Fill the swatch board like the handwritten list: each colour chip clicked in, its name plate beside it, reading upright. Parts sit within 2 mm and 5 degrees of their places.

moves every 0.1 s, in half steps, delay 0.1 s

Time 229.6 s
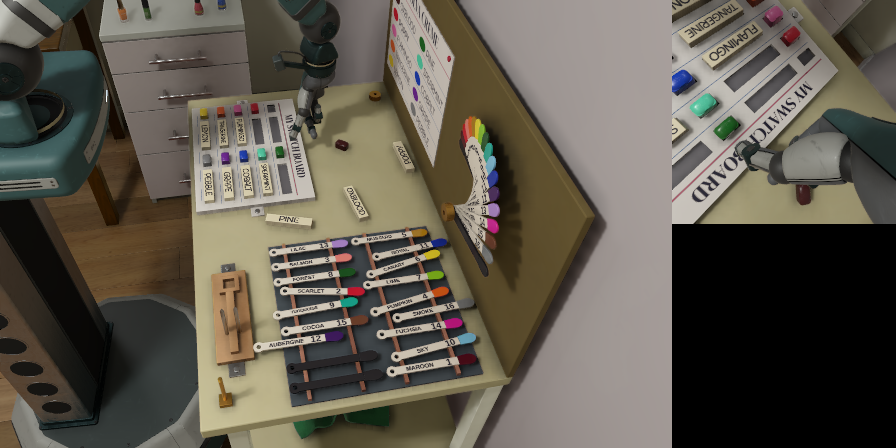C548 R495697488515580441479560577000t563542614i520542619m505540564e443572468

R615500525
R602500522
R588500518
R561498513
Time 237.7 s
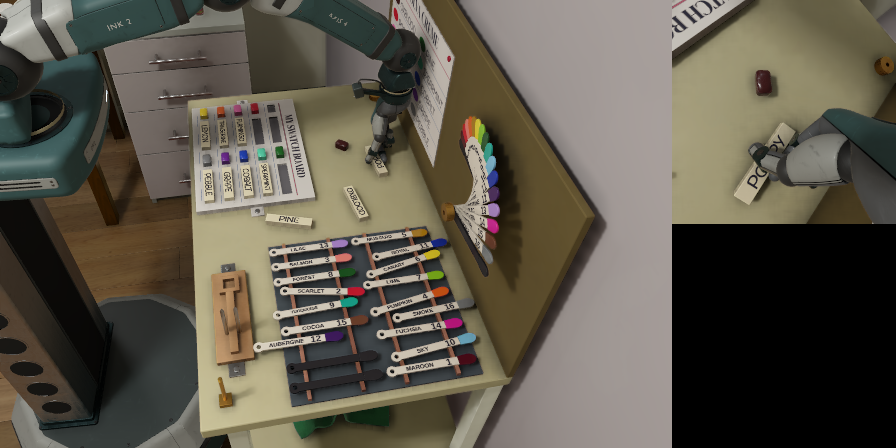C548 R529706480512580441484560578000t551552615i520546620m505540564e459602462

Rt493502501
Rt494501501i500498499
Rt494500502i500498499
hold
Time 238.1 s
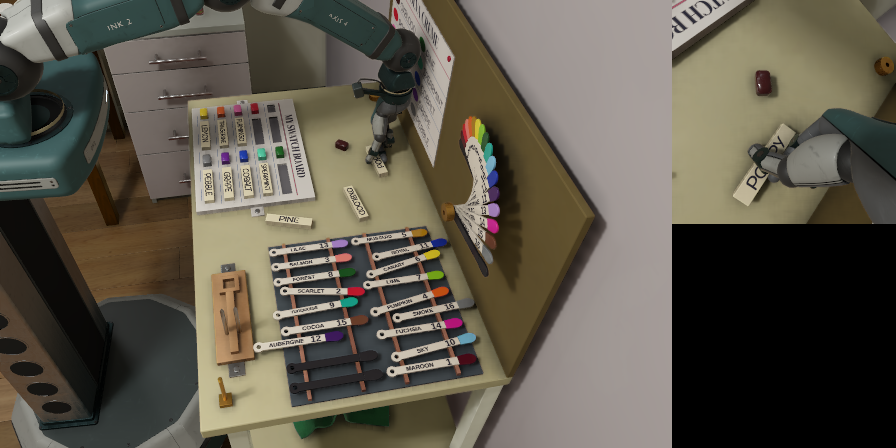C548 R529706480512580441484560578000t551550616i520544619m505540564e459602462

R500500500
R500492500
R500480500
R500466500500502500500
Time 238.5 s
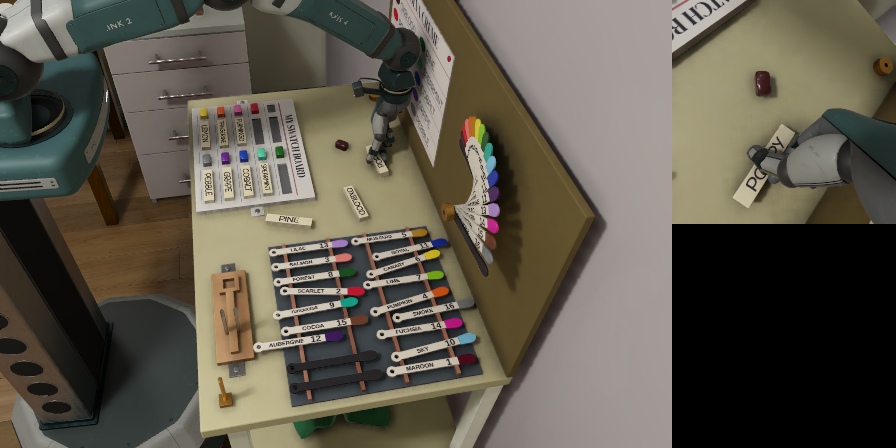C548 R529704480512580441484560578000t551549617i520543619m505540564e459600462

R496460499500508500500
R490464500500516500500
R484474500500526500500
R476486501499538502500
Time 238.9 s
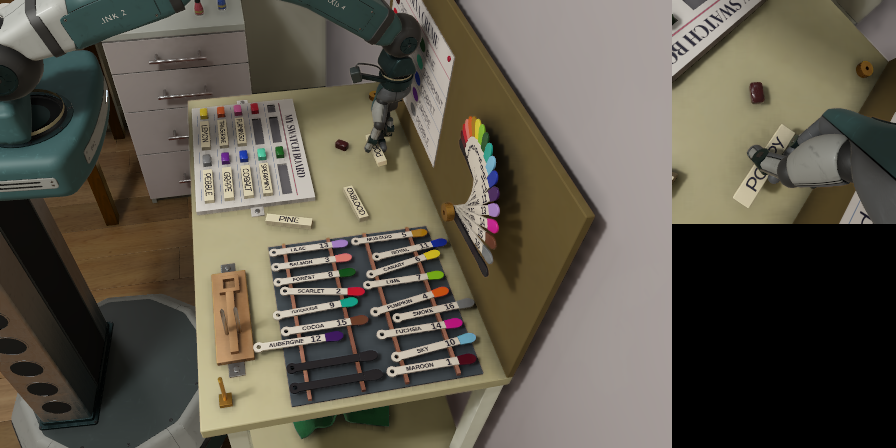C548 R527697480505580440493560580000t551549617i520543619m505540564e458594461

R470496502499548502500
R460500502500558500500
R452500503500568500500
R446498503500576500500
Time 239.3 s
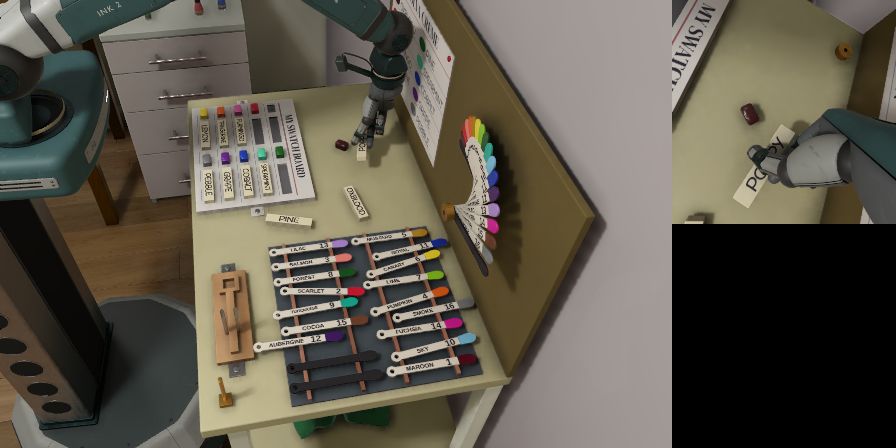C548 R519697480484580442521560577000t551549617i520543619m505540564e456590461

R443500504500580500500
R439500503500580500500
R435498505500580500500
R435498508500582500500
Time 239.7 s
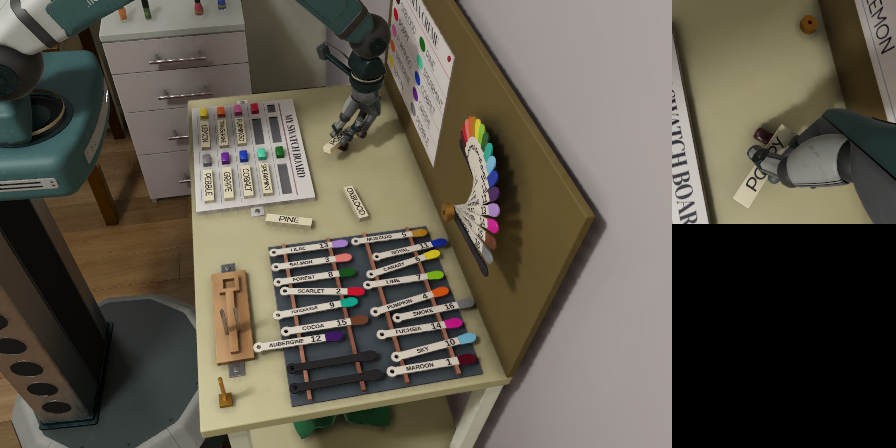C548 R506697482455580460559560553000t551549617i520543619m505540564e452581460

R434500509500582500500
R434500509499582502500
R433498511499582502500
R432498515500580500500
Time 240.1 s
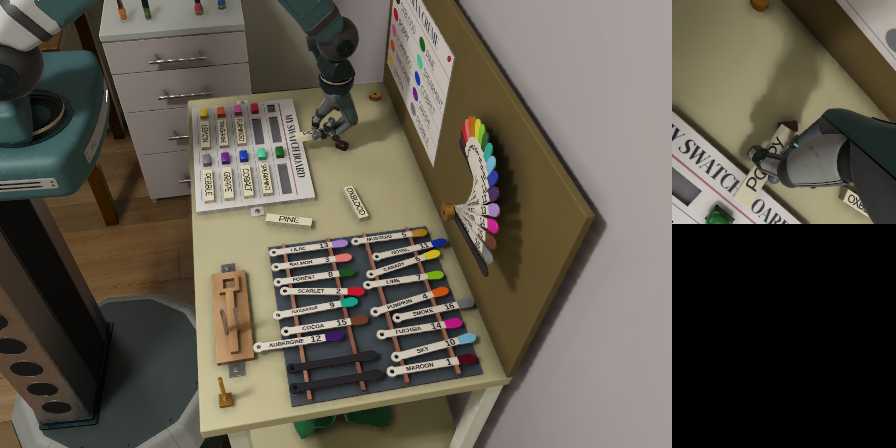C548 R489697485440580496579560505000t551549617i520543619m505540564e445570460

R431500517500580500500
R432500518500582500500
R431500520499582502500
R431500522499580502500
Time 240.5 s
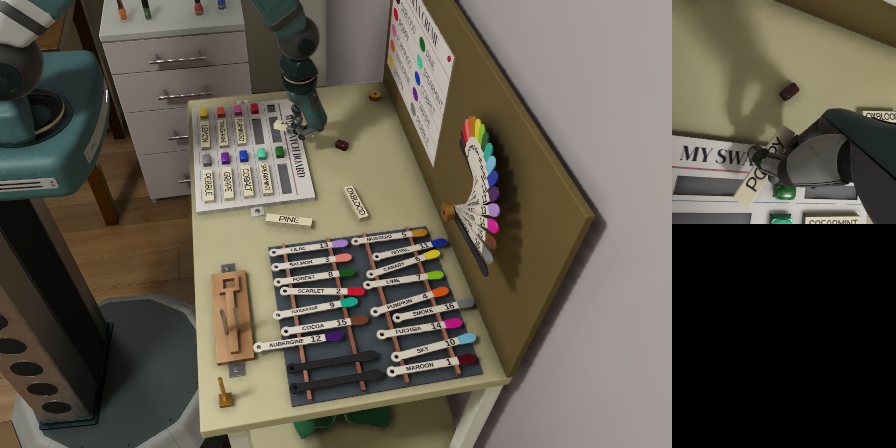C548 R475697491448580531569560459000t551549617i520543619m505540564e438563462

R433500524500580500500
R437500524500578500500
R442500525500574500500
R450500524499564502500
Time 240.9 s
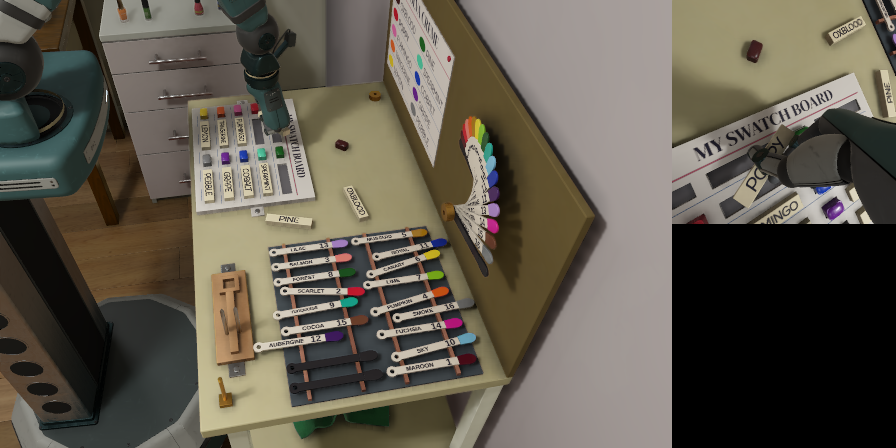C548 R464697496469580552541560432000t551549617i520543619m505540564e432559465

R458498521499554502500
R468500515500544500500
R477502510500534500500
R487510507500520500500
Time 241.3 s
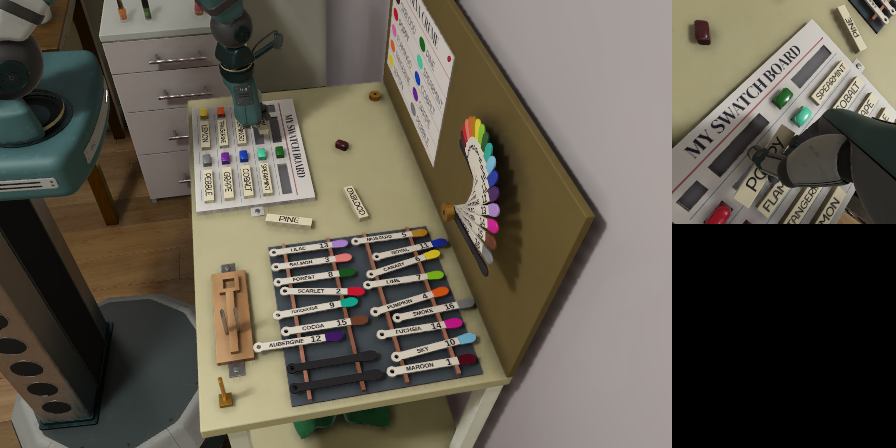C548 R456697500490580559513560421000t551549617i520543619m505540564e427557469

R493520505500510500500
R497524500
R500522500
R500512500
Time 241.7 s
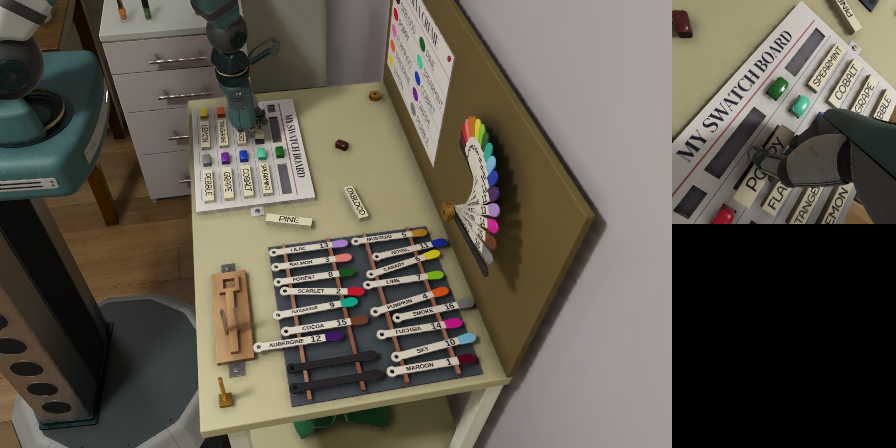C548 R455701501494580560507560420000t551549617i520543619m505540564e428560472

R500504500
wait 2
R500504497500504500500
R500508497500506500500
R500510497
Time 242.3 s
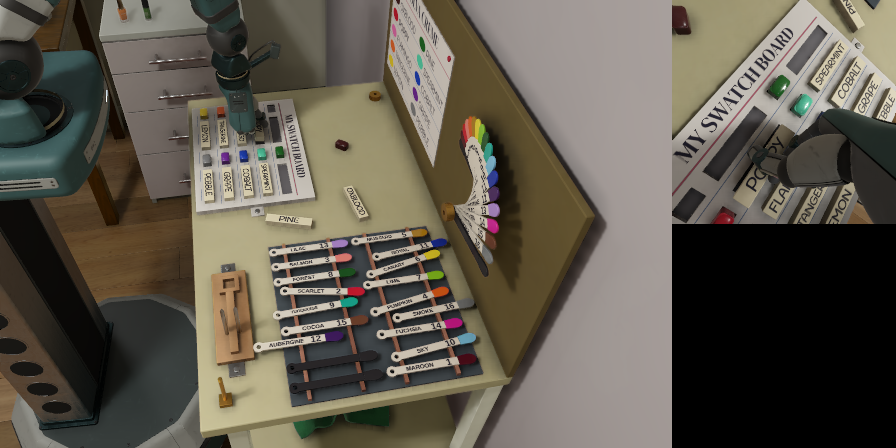C548 R455702501495580560507560420000t551549617i520543619m505540564e428560472

R501508498500502500500
R500508500
R500506500
R502504501
